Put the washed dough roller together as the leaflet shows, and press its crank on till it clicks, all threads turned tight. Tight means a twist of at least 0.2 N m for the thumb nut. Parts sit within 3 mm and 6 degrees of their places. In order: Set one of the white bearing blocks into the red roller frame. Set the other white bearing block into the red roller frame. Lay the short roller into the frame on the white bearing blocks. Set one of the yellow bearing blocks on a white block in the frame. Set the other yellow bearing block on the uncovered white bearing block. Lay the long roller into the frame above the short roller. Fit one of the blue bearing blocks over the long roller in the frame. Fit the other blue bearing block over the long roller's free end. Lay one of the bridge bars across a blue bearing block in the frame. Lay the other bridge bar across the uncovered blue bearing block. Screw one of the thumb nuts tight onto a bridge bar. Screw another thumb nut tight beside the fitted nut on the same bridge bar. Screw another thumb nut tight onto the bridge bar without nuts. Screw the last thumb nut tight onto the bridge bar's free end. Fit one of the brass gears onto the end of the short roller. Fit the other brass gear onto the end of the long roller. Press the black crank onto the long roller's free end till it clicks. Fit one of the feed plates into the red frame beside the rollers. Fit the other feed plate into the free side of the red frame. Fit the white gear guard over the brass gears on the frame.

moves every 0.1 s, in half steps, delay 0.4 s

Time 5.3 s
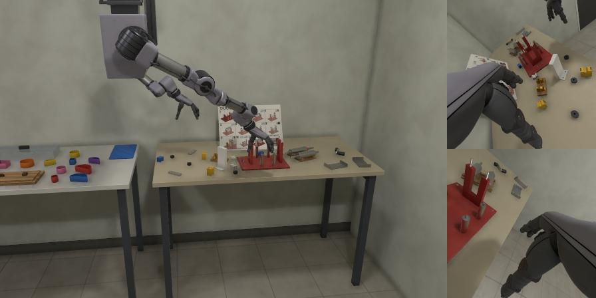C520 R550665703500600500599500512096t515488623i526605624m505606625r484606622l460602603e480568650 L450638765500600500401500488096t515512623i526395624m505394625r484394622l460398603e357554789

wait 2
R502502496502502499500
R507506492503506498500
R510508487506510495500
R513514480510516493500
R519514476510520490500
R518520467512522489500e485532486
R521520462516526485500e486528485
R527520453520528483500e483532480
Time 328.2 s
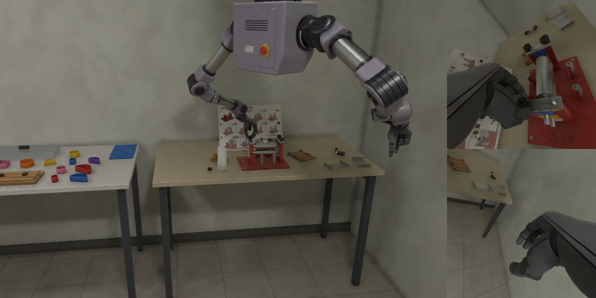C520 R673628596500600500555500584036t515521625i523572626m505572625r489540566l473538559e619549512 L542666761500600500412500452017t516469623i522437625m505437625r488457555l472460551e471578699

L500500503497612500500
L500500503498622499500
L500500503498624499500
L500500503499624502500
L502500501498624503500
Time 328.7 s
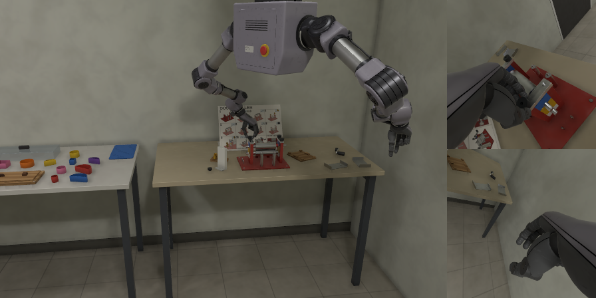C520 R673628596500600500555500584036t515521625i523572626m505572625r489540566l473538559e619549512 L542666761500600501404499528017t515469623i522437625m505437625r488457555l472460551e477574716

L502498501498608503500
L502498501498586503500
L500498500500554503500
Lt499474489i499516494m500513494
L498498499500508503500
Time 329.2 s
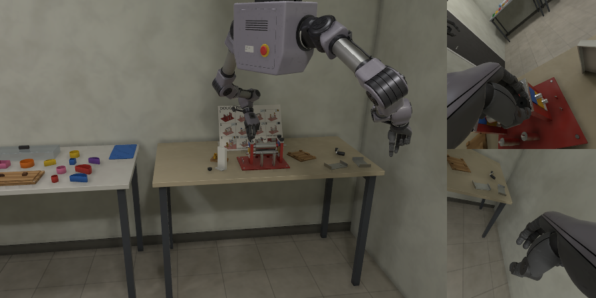C520 R673628596500600500555500584036t515521625i523572626m505572625r489540566l473538559e619549512 L542666762502600501478500598017t516468623i522436625m505436625r488457555l472460551e505585722

hold
hold
L497500500500500500500t499486496i499508498m500506498
Lt500499500i500500501m500500501
L497500500500498500500t500501500i500499500m500499500
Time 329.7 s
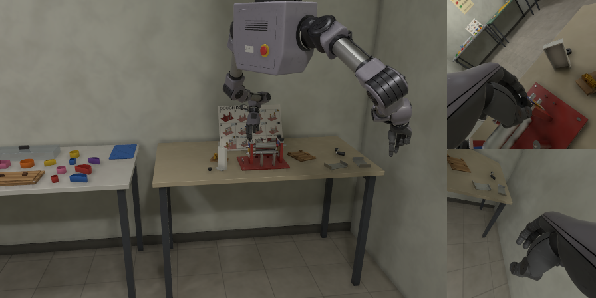C520 R673628596500600500555500584036t515521625i523572626m505572625r489540566l473538559e619549512 L542666762501600500521500598017t518468623i522436625m505437625r488457555l472460551e516588720

L498500499500496500500
L498500499500486500500t499500499i500500499m500499499
L500500500500472500500t499500500i500499500
L500500500500436500500t500504500i500495500m500495500r500500501
L498500499500400500500t499508500i501494500m500492500r500502505l500501504
L496500499498382499500t498507500m500494500r500503506
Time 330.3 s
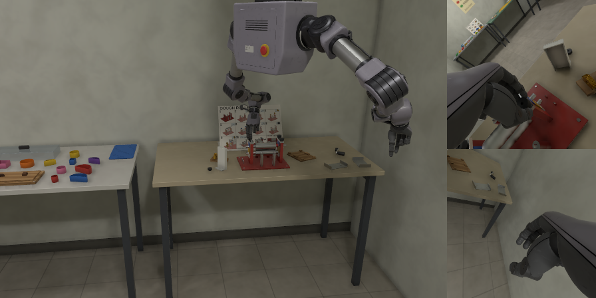C520 R673628596500600500555500584036t515521625i523572626m505572625r489540566l473538559e619549512 L542666762501600500519500598021t518471624i522435625m505435625r488457555l472460551e516588720

L500498497498384499500t498503500r500502506l500501505
L502498497500422497500r500500505l500501504
L501498498r500500504l500501504
hold
L502500501500500497500
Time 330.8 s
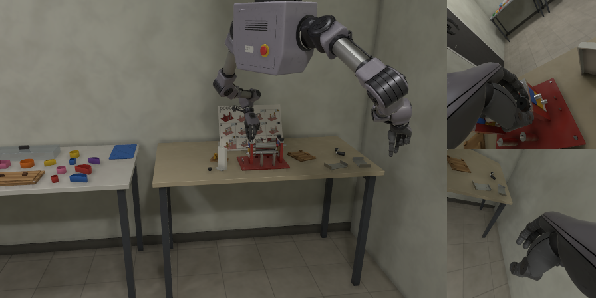C520 R673628596500600500555500584036t515521625i523572626m505572625r489540566l473538559e619549512 L541666762499600500458499591034t516478624i523429625m505428625r489459560l473461554e500583722

hold
hold
Li500501500
Lt500496500i500504500m500504500
L498500499499502502500t500493500i499508500m500508500
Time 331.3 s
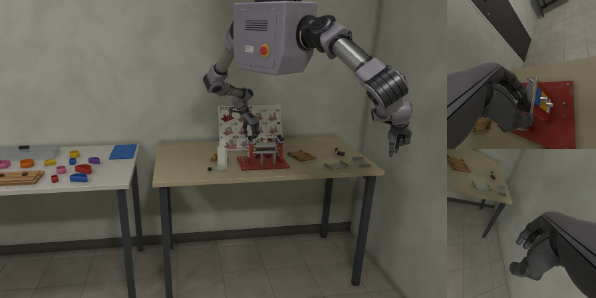C520 R673628596500600500555500584036t515521625i523572626m505572625r489540566l473538559e619549512 L542665761500600500430500571035t515478624i523428625m505428625r489460565l473462559e490580721

Lt500490500i499510500m500510500
L500500500500504500500t500491500i500504500m500509500
Lt500502500m500499500
L500500500502508501500t501486495i499508497m500506497r500500499l500500499
L499500502500512500500t503471488i499516494m500514493r500500497l500500497
L499500502500524500500t504465484i498519493m500518492
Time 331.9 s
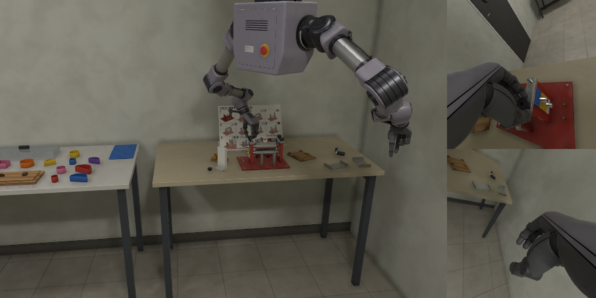C520 R673628596500600500555500584036t515521625i523572626m505572625r489540566l473538559e619549512 L542665761500600499430501572020t515471624i522436626m505436625r489460566l473462559e491580721

L498498503500536500500t503466484m500517492r500500497l500500498
L499498504500552500500t503462481i498522491m500521490r500500497l500500498
L499498504500566500500l500500498
L501498506502580501500r500500497l500500498
L501498506502586501500t500463481l500499498
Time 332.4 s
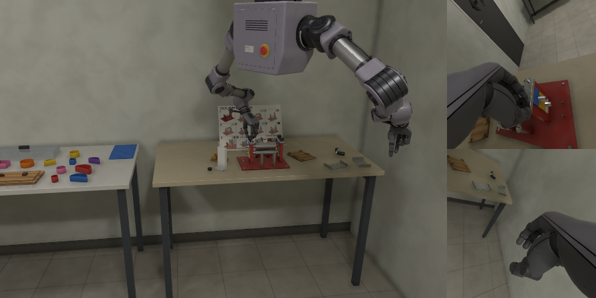C520 R673628596500600500555500584036t515521625i523572626m505572625r489540566l473538559e619549512 L541666761500600500440500580016t517468623i522438625m505436625r489460563l473462556e493581721

L499498504500576503500t499465482m500518491r500499497l500499498
L498498506500562503500t497466483i498522491l500499498
L496498505500538503500t496468484m500516492
Lt495469485r500499499l500499499
Lt494469485m500515492
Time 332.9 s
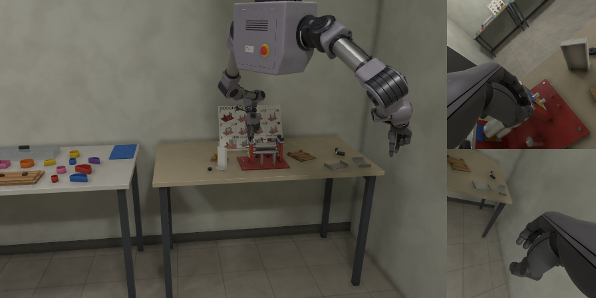C520 R673628596500600500555500584036t515521625i523572626m505572625r489540566l473538559e619549512 L542665762501600500499500600015t521467623i522436625m505438624r489460558l473461553e510586722

Li498522492m500515493r500498499l500499499
Lt494476491i499516495m500511495
Lt498492498i500506499m500504499r500501500
Lt500501500i500500499m500500499l500501501
Li500500499m500500499
Lt500501500m500499500
Li500501500
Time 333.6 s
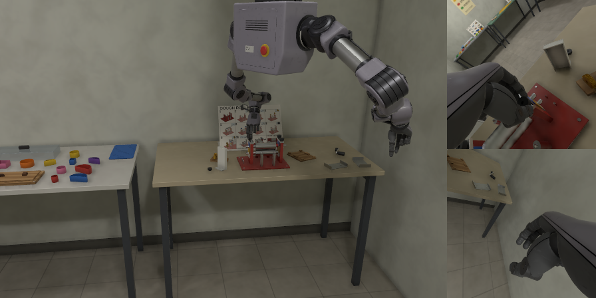C520 R673628596500600500555500584036t515521625i523572626m505572625r489540566l473538559e619549512 L542665762500600499520501598016t521468623i522435626m505438625r488457556l472460551e518588720

Lt500502499i500498500m500499499
L498500503503500500500t498507500i501493500m500495499r500501503l500501502
L499498502t496509501i501493500m500492499r500501505l500501504
L500482500t495507501i500496500m500492500r500500507l500501505
L501464498500496500500m500497501r500501506l500501505
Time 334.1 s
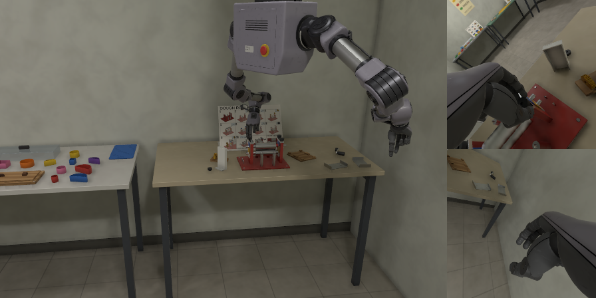C520 R673628596500600500555500584036t515521625i523572626m505572625r489540566l473538559e619549512 L542665762500600499521501598020t521470624i522433625m505434625r488459556l472461552e518588720

L499450494500480500500t498501500r500500504
L500446487500460500500t499501500m500502500r500500502l500500502
L500456477498444499500m500501500r500500501
L503468467498434499500t499500500r500500501l500500501
L501482463498430499500
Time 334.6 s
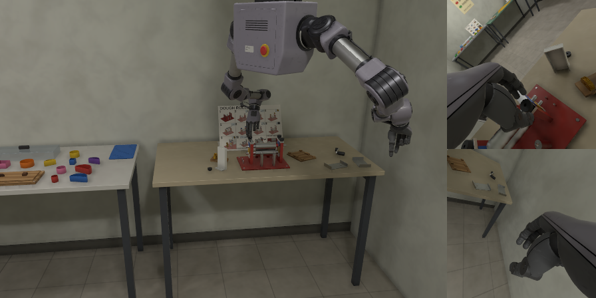C520 R673628596500600500555500584036t515521625i523572626m505572625r489540566l473538559e619549512 L542660762500600500519500598037t516478624i523427625m505426625r489460564l473462558e514588720

L501488463497430498500
L497492468497430498500
L498494469500428497500
L496496469500428497500
L496498469500428497500
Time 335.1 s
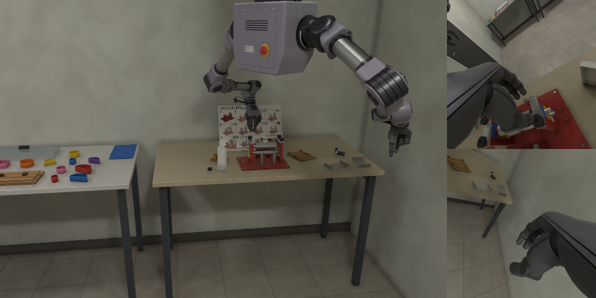C520 R673628596500600500555500584036t515521625i523572626m505572625r489540566l473538559e619549512 L542652755499600501468499595037t515479624i523427625m505427625r489460566l473462560e491579722

L495498474500430497500
L495500474500428497500
L492502474501428498500
L492504474501430498500
L492502474500430497500
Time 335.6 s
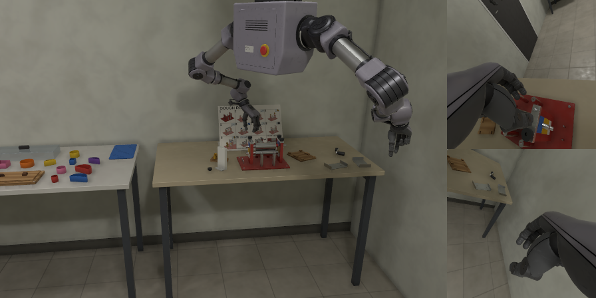C520 R673628596500600500555500584036t515521625i523572626m505572625r489540566l473538559e619549512 L541650748499600500419499559037t515479624i523427625m505427625r489460566l473462560e470562722

L494502475500430497500
L492502477501430498500
L491504476501430498500
L488504476503430500500
L487506478503430500500
